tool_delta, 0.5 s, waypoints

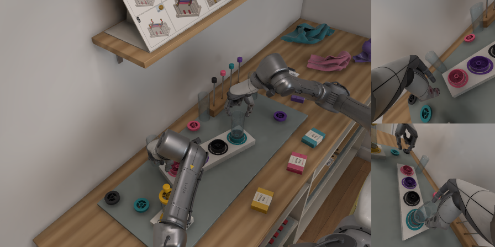R 139 916 994, -1 100 0, -99 -1 17, 32, tips 13 16 134, 16 81 136, 7 48 68, -11 46 60. L -131 949 787, 0 100 0, 56 0 -83, 9, tips 16 -33 134, 17 -68 136, 7 -47 81, -11 -44 71. Base. Camera 1084, -4 69 72, 100 6 0

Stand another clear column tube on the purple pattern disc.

R432489454500500500511t499495500i500510500m500499511r500498510 L500500500500500500499t500500500i500501500m500501500r500500500 B500500500
